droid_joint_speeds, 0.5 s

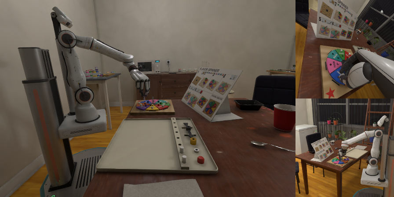R joints -13 -13 128 -62 73 74, 480 -36 84, 0 -1 -100, 46 -89 1, 3, tips 21 54 176, 34 78 177, 9 78 178, -14 61 80, -31 59 72. Torso joints 286. Base. Camera 214 -1045 336, 27 93 -26, 96 -29 -4

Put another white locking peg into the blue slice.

[0.00, 0.00, 0.00, 0.00, -0.01, 0.01, 1.00, -0.004, -0.005, 0.001, -0.001, 0.003, 0.002, 0.000, 0.000, 0.000, 0.000, 0.000, 0.000, 0.000, 0.000, 0.000, 0.000, 0.000, 0.000, 0.000]
